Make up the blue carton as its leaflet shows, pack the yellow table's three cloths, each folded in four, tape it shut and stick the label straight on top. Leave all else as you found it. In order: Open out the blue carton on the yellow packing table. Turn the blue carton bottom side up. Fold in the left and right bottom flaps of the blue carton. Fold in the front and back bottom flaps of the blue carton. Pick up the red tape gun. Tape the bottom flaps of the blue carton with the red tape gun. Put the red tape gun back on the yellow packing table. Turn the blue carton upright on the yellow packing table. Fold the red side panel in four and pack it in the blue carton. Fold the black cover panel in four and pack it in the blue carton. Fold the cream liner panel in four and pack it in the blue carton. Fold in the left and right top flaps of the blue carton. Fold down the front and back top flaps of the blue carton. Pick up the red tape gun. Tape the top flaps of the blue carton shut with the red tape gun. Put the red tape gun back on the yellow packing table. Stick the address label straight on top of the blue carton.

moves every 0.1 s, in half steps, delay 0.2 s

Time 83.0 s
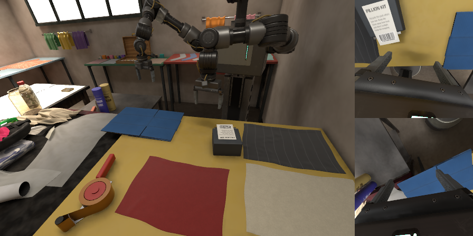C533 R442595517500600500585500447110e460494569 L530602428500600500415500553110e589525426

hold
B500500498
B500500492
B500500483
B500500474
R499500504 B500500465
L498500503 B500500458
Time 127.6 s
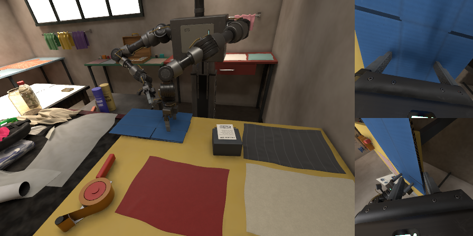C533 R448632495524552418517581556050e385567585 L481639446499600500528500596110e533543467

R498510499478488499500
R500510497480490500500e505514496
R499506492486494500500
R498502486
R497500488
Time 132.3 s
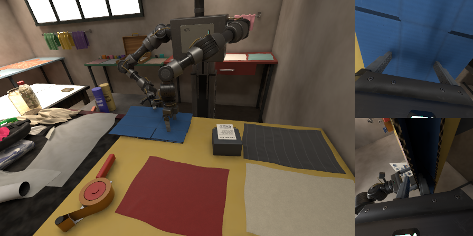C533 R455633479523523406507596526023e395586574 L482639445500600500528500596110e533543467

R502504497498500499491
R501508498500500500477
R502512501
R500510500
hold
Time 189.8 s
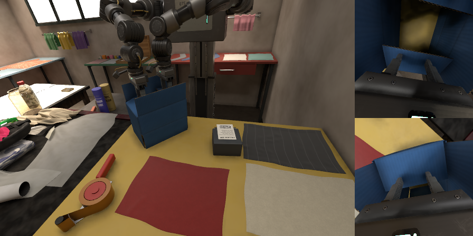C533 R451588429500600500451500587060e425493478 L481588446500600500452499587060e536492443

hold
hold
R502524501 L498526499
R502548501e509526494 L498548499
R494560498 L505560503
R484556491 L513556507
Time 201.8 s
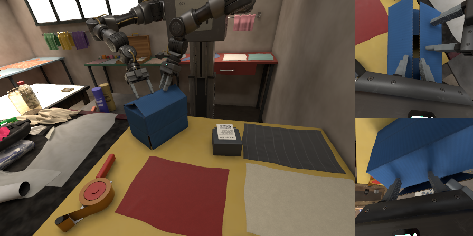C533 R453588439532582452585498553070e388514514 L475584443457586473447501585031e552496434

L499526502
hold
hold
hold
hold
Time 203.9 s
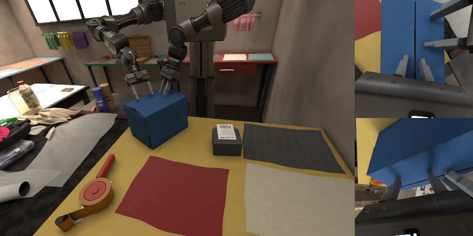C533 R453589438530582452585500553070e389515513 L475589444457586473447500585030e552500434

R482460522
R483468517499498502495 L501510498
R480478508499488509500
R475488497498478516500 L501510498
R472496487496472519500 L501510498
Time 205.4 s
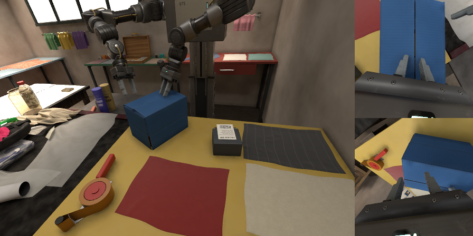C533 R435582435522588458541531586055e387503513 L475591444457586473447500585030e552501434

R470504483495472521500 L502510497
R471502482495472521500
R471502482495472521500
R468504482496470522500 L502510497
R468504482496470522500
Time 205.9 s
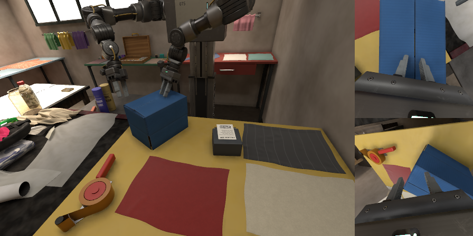C533 R427583431516590459512540591055e389499510 L475591444457586473447500585030e552502434

R472504480495472521500
R477504481495472521500 L503510500
R480508480495472521500
R484510478496470522500
R488514479495470521500 L504510498
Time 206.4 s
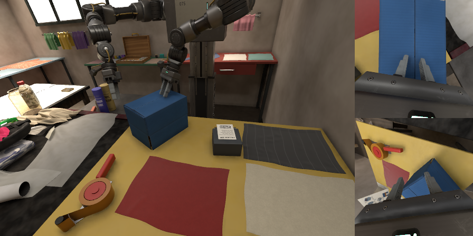C533 R420584426510590458480543588055e391498507 L475591444457586473447500585030e552502434

R491514479495472521500
R492516480495472521500 L502510497
R492512477494472523500 L501510498
R491514479494472523500
R493514475495472521500 L501510498
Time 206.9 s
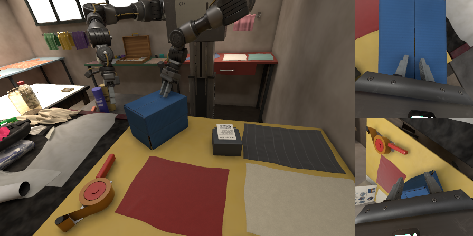C533 R417587421504590456451540577055e394498503 L475592444457586473447500585030e552503434

R492516477496470522500e516498477
R492514477496470522500e517496480 L501510498
R492514477495472521500
R492514477495472521500 L503512500
R491514479495472521500
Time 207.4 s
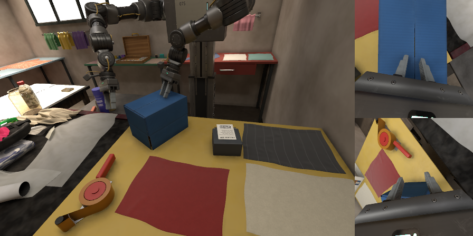C533 R415591415498588452424530557055e398498498 L475592444457586473447500585030e552503434

R490514476495472521500
R492516477495470521500e506522495
R493516475495470521500
R491514479495472521500
R492512477495472521500e510516490
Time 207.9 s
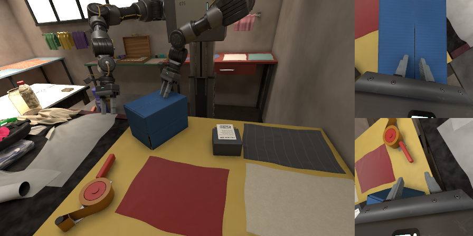C533 R414594410495585448408517536055e401502496 L475592444457586473447500585030e552503434

R495514477495470521500e507524493
R494514478496472519500
R494508484498484513500
R496504495498494506500
hold
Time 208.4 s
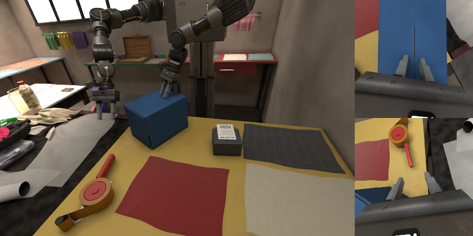C533 R412598404494582443401501512055e404506494 L475592444457586473447500585030e552503434

hold
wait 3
R500502497
hold
hold
R500502497
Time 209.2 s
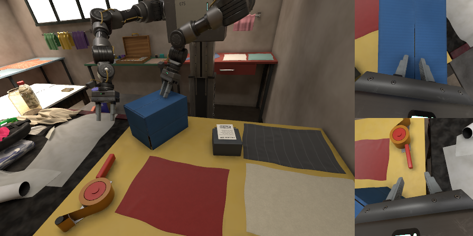C533 R412598404493581442401500511055e403506494 L475592444457586473447500585030e552503434

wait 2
R498500503 L502510501 B500500501
R496500509 L499510504501502498500 B502500503
R492500514500502500500 L499510512 B504500507
R494502518 L498510516501502498500 B506500511
R493502524501504498500 L499510519501502498500 B508500514
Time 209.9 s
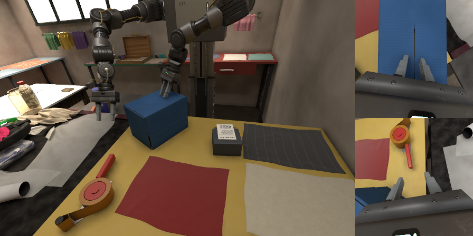C533 R412598404493581442401500511055e402505493 L475592444457586473447500585030e552503434

R488502533 L499512526501504498500 B510500516
R481500540500506500500 L495512531501506498500 B511500519
R475502549500506500500 L489510536502506497500e475504511 B512500521
R472500553500506500500 L486510540502506497500e470502515 B513500522
R466502557502508501500 L482510542502508497500e466504520 B514500522
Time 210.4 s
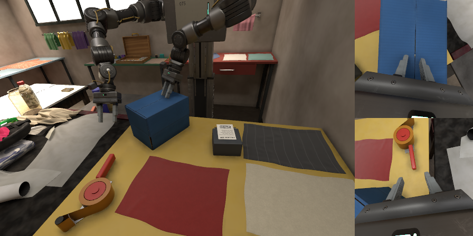C533 R416598400495581442400500509055e398504487 L477592443457586472445500584031e554504432

R464502560502508501500 L480510542500508497500e465504514 B514500523
R461502561500508500500 L480510542501508498500 B513500523
R461500561501508498500 L478510541501508498500 B513500522
R461500558501508498500 L479510539501508498500 B512500519
R463500555500508500500 L476510537500508497500 B510500517
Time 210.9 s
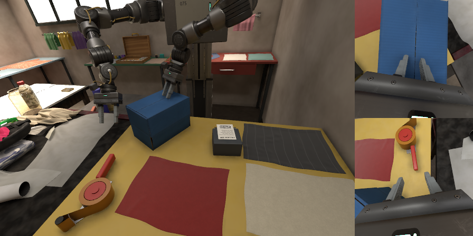C533 R417598399496582442400500507055e391502480 L478592442458586472444500583031e554504430

R464502550500508500500 L477510533500508497500 B509500515
R467500543500508500500 L477510528501508498500 B507500512
R469502532500506500500 L482510519501508498500 B505500508
R475502524500506500500 L485510511 B503500504
R479502519 L485510507501504498500
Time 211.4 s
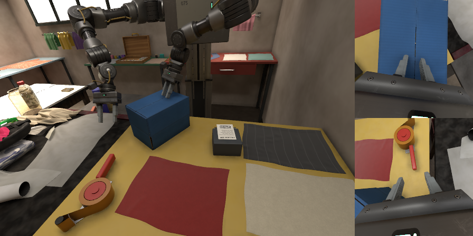C533 R415598401495581442400500509055e386502479 L477592443458586473445500584031e553505430

R482502514500504500500e492492511 L487510505500504500500
R487502508e495490504 L489510502
R493500503e499494502 L493510500
Re498502503
hold
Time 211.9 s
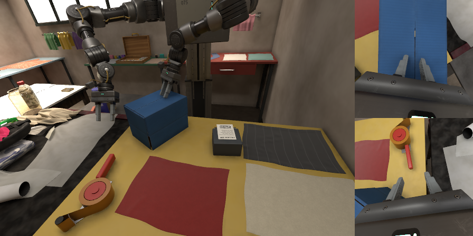C533 R411598404493581442401500512055e384501481 L475592444457586473447500585031e551506431

L498510499
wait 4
R498500499
Re498502503 Le500508500
Re497508505 Le501510498
Re495512507 L500508497e501512498
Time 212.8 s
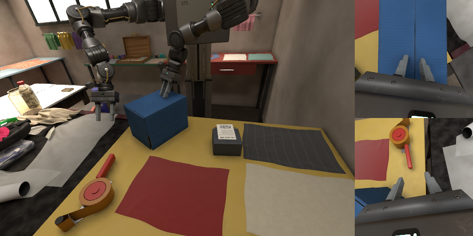C533 R411597404493581442401500512055e384501482 L475592444457586473447500585031e551506431

Re494512508 Le501512498
Re496514509 Le501514498
Re496516509 Le500514500
Re496520509 Le500516500
Re496518509 Le500516500
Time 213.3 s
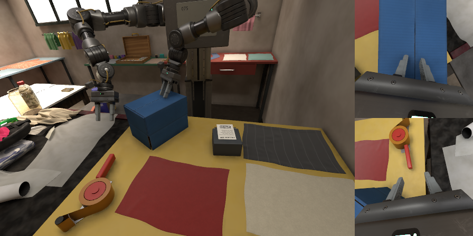C533 R411598404493581442401500512055e382505484 L475592444457586473447500585031e551507431

Re497518508 Le503514500
Re497518508 L498510499e502514501
Le502514501
R501502498
hold
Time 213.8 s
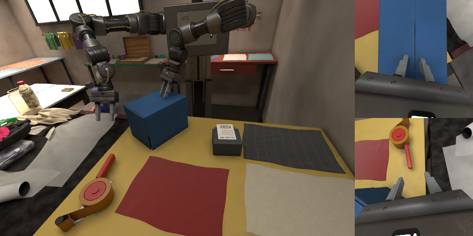C533 R411597404493581442401500512055e381510486 L475592444457586473447500585031e552510431

Re500504500 Le500510500
hold
hold
L498512499
hold
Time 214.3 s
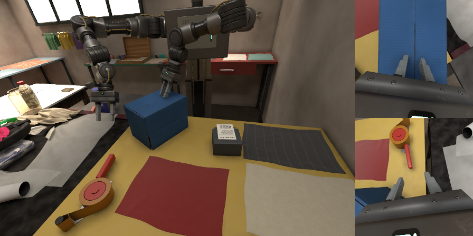C533 R411598404493581442401500512055e381510487 L475592444457586473447500585031e552510431

hold
R498518464e511520478
R497536432e526532450
R499546413e538536434
R501544412
R502544415502500501500 L500510497
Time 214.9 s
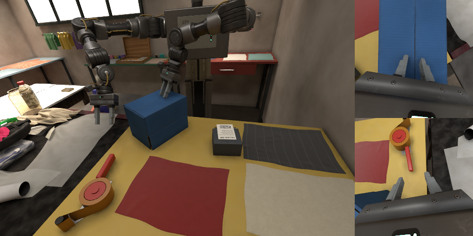C533 R411602395493582443401500512055e386515479 L474592444457586473447500585031e552510431

R501544417
R501554427
R503568438
R502576445
R503572451498500499500
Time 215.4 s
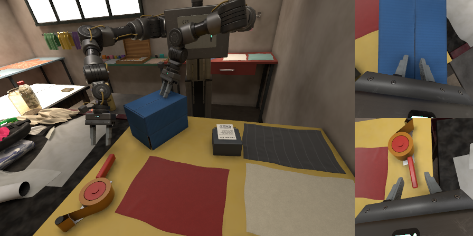C533 R412616374493582444401499512055e399526463 L475592444457586473447500585031e552510431

R502548467
hold
hold
hold
hold
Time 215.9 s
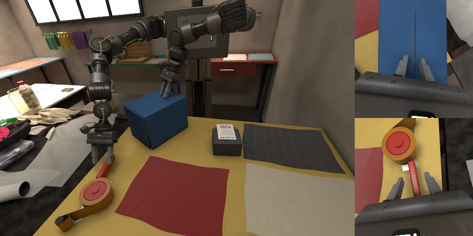C533 R412626367493582443401500512055e407534458 L475592444457586473447500585031e552510431

hold
R498520486500500500490
R496538475500502500500
R497550470
R497546470500504500500
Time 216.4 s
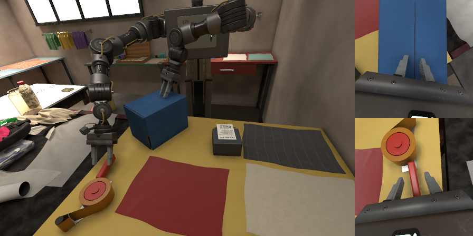C533 R412629365493582443401500512052e411538456 L475592444457586473447500585031e552510431

R496536478
R497526483
R496522485
R498520486
R499514492
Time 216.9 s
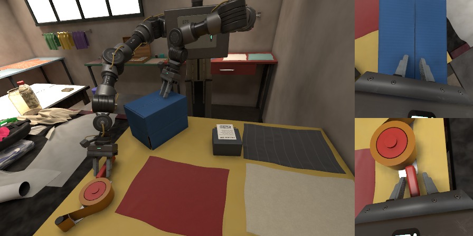C533 R411638359492582443401500514045e422548452 L475592444457586473447500585031e552510431

R498506496
hold
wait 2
R500502500500500500460
R498502499500500500460
R498500499500500500460
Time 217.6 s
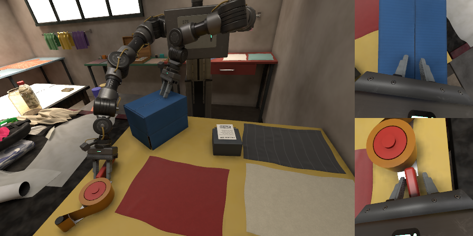C533 R411639358492582443401500514045e425551451 L475592444457586473447500585031e552510431

R498502499500500500464
R498502499
hold
hold
hold
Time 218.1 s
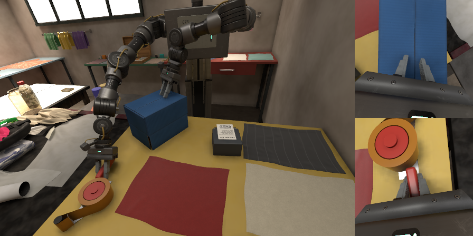C533 R411639358492582443401500514022e425551451 L475592444457586473447500585031e552510431

R500494500
R500486503
R500480503
R499476502
R497472508
R496462516
R494460523
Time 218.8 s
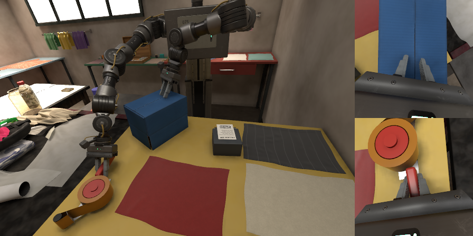C533 R411636359492582444401499514022e420545452 L475592444457586473447500585031e552510431

R494464523
R495478514
hold
R500498497
hold
